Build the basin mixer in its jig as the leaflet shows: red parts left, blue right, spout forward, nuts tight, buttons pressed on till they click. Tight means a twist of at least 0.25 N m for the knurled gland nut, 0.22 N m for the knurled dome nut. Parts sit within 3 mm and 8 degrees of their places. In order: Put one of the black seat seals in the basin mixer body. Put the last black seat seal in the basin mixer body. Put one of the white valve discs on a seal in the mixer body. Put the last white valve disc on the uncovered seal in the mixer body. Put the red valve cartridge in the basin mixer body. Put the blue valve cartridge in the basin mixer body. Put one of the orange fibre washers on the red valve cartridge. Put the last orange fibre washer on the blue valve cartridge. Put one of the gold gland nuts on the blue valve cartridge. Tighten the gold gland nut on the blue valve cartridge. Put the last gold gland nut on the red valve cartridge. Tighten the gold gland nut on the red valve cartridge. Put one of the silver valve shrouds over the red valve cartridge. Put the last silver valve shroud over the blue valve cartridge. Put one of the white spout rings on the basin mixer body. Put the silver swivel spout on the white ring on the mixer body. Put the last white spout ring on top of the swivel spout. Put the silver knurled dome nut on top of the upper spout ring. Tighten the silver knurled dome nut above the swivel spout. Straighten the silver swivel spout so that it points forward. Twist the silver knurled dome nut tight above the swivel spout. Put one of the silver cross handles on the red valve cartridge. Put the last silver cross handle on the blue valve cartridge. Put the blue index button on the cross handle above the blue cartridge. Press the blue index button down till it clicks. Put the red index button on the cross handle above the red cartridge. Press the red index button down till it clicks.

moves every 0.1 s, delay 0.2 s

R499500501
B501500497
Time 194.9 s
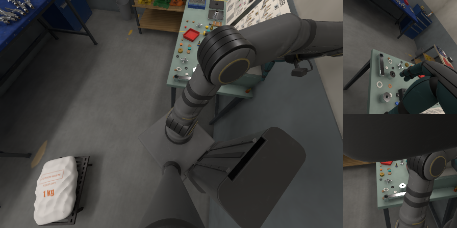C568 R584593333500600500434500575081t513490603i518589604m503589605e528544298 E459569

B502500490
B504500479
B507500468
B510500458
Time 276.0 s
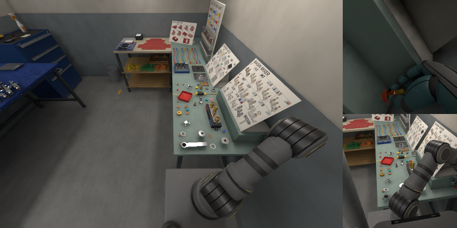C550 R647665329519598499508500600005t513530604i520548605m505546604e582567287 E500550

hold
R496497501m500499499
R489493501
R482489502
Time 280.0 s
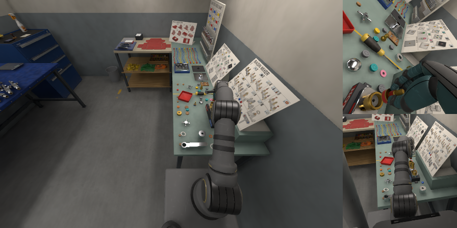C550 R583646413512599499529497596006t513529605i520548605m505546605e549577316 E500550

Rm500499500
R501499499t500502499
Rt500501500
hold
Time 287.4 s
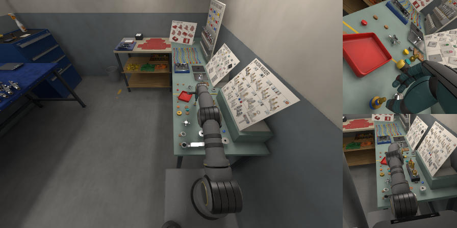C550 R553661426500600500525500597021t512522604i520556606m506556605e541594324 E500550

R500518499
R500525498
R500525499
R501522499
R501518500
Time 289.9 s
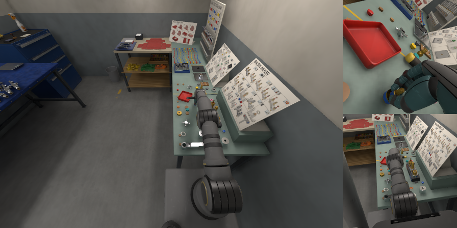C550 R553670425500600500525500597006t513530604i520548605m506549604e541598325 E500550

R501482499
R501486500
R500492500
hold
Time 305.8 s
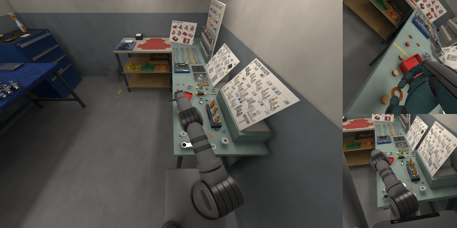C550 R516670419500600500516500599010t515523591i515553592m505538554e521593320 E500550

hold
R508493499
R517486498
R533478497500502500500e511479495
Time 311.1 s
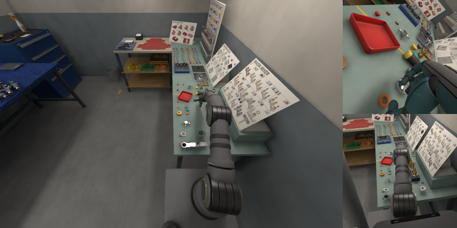C550 R560673420500600500508500600020t514516591i514562592m506536562e550594323 E500550

R501512499
hold
hold
R500500500
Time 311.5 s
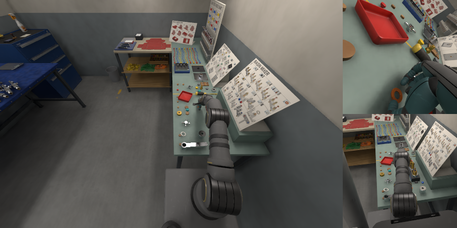C550 R560679420500600500508500600020t514516591i514562592m506536562e550597324 E500550

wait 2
R500500500t500505500i500495500
hold
Ri500495500
Ri501495500
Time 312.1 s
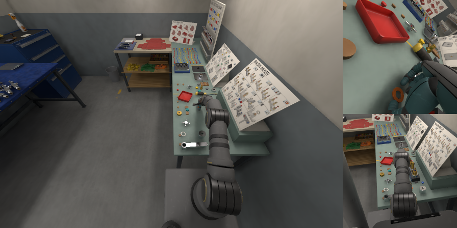C550 R560680420500600500508500600017t514518591i514559592m506536562e550597324 E500550

Rt501502500i501495500
R501500500t501502500i501495500
Rt500503500i500495500
Rt500500499i500499499
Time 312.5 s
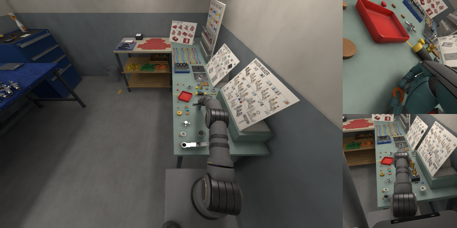C550 R560680420500600500508500600010t514522591i515553592m506536562e550597324 E500550

Rt500503498i501497498m500500498
Ri501497498m500500497
Rt500504499i501495499
R500499500m500500497
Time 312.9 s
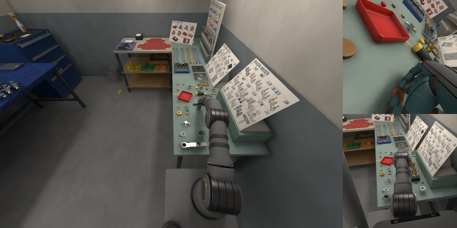C550 R560680420500600500508500600010t515522591i515553592m506537561e550597324 E500550

R500496500m500500497
R500493500
R500488500i500495497m500500497
R500486500
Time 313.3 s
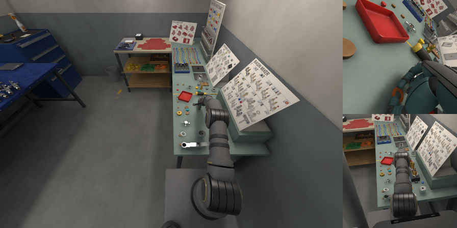C550 R560679420500600500508500600010t515523591i515553593m506537558e550596324 E500550

R500483500
R500482500m500501498
R500486499
hold
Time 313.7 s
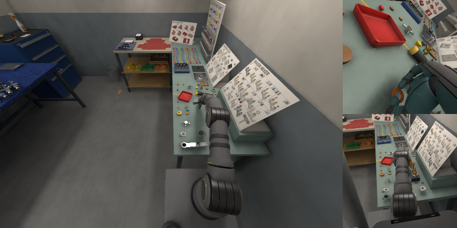C550 R560675420500600500508500600010t515522591i515553592m506537555e550593323 E500550

hold
R501499500
hold
hold
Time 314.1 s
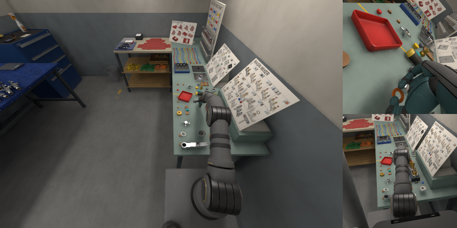C550 R560672420500600500508500600010t515522591i515553592m506538554e550592323 E500550

R503490499
R507480498500502500500
R515467496500504501500
R523459493499507502500
R530453491499508502500
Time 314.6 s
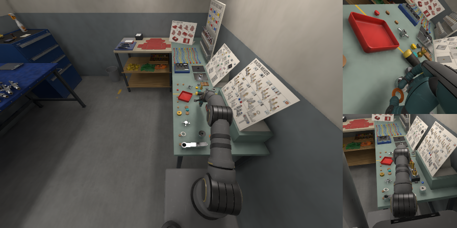C550 R562667419500600500509500600010t515522591i515553592m506538554e550589322 E500550

R535452490500510502500
R536456489500510502500
R535463489500510503500
R530474491500508502500
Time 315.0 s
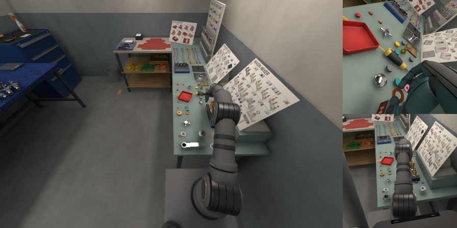C550 R572652416497600500520500598010t515522591i515553592m506538554e553580318 E500550

R525485493500507502500
R518498495500505501500
R511507496
hold
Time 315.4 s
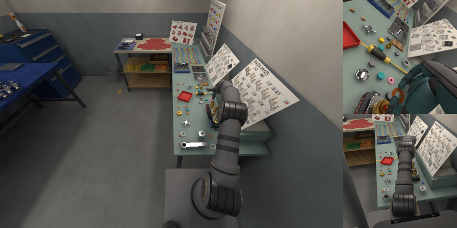C550 R581645414495600501528501596010t515522591i515553592m506538554e555578315 E500550

R502505499500501500500
hold
hold
hold
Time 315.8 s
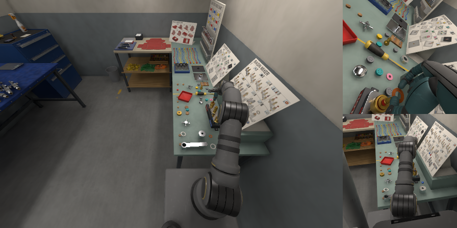C550 R583647413495600501530501596010t515522591i515553592m506538554e556578316 E500550

R501502500501500503500
R501505499501500506500
R501507499502500508500
R501507499502500508500
R501509499502500506500
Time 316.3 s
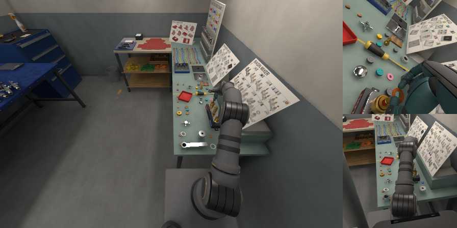C550 R583648413491600501530501595010t515522591i515553592m506538554e558579315 E500550

R501512499501500504500
R500514499
R500514499
R500513500
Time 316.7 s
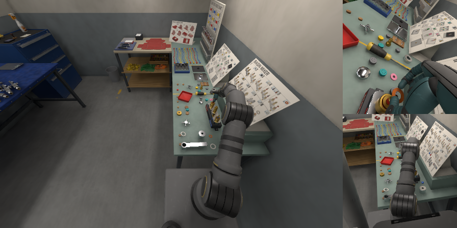C550 R582652413484599503530502596010t515522591i515553592m506538554e561580315 E500550

R500511500
R500508500
Rt499504498
hold
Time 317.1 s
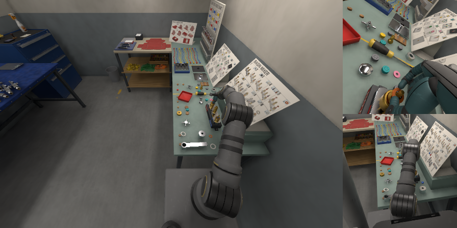C550 R583656413484599503530502596010t515522591i515553592m506538554e561582316 E500550

hold
Rt500503498i501496498
Rt500501499i500499499
Rt500499500i500501500
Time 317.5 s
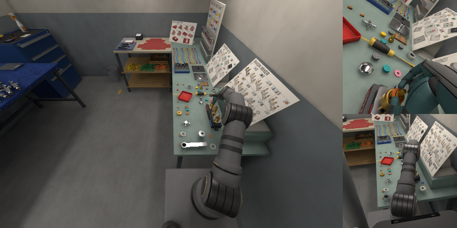C550 R582657413484599503530502596010t514523591i515553592m506538554e561582316 E500550

Rt500498500i500501500
Rt500497500i500502500
Rt499494501i499507500m500499503
Rt500497500m500499506
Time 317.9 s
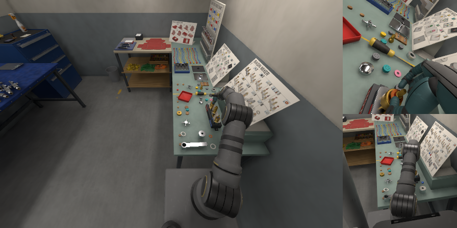C550 R582657413484599503530502596012t514521591i515554592m506538554e561582316 E500550

Rm500499506
Rm500500505
Rt500500499
R500498500
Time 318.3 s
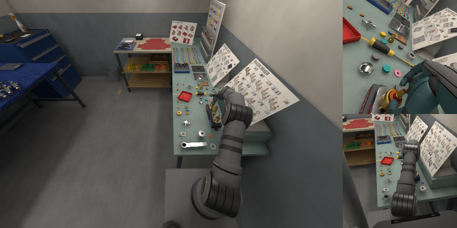C550 R582657413484599503530502596018t514518591i514560592m506536560e561582316 E500550

R500494500m500500501
R500489500
R500482500
R500477500
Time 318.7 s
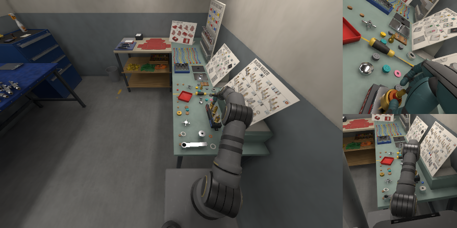C550 R582655413484599503530502596018t514518590i514561592m506536562e561581316 E500550

R500474500
R501475500
R501482499
hold
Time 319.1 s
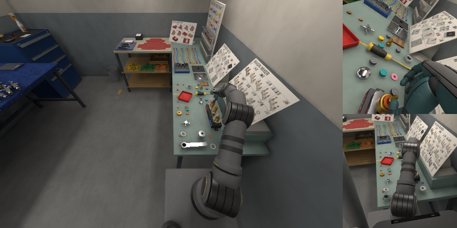C550 R582648413484599503530502596018t514518590i514561592m506536562e560579314 E500550

R500496500
hold
hold
hold
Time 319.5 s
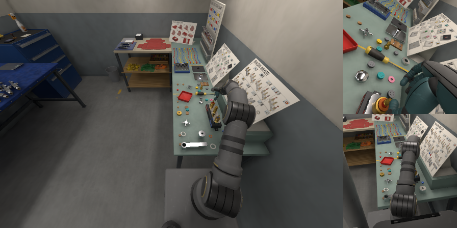C550 R582645413484599503530502596018t514518590i514561592m506536562e560578314 E500550

R497498493t500499500i500502499
R494496484500500499500
R487498469500499498500i500501500
R482503455499499497500
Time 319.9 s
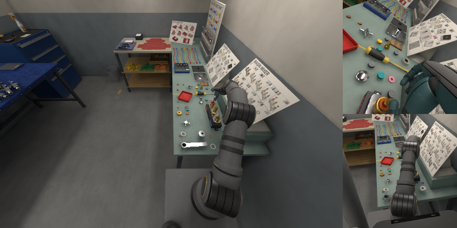C550 R582645411484599503530501595020t514517590i514562591m506536562e559575312 E500550

R478509445499499496500
R477513440499498496500
R477516438498498496500
R478518438498498496500
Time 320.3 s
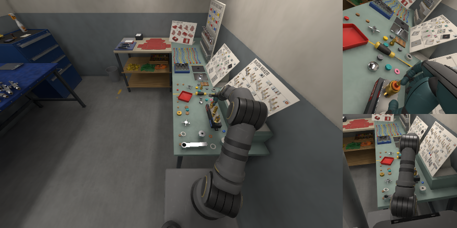C550 R576647395488599503529500596020t514517590i514562592m506536562e556562302 E500550

R479520438498498495500
R481522438498498495500
R485524437498499495500
R489525438498499496500
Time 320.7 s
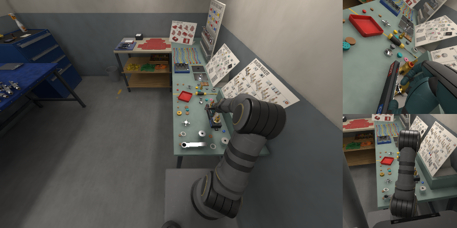C550 R568654372495600502526500596020t514517590i514562592m506536562e553554291 E500550

R495526444498499496500
R502525452499499497500
R509521466499499498500
R513515479499499499500
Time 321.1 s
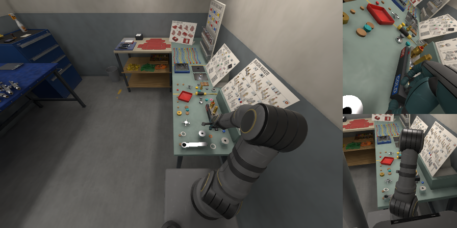C550 R567661355499600501525500597020t514517590i514562592m506536562e555551284 E500550

R511509491
hold
hold
R501500500
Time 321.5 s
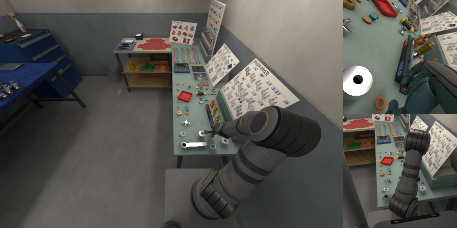C550 R570665350500600500525500597020t514517590i514562592m506536562e559552283 E500550

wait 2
R500511500
R500521500e516512514
R500531500
R501533500
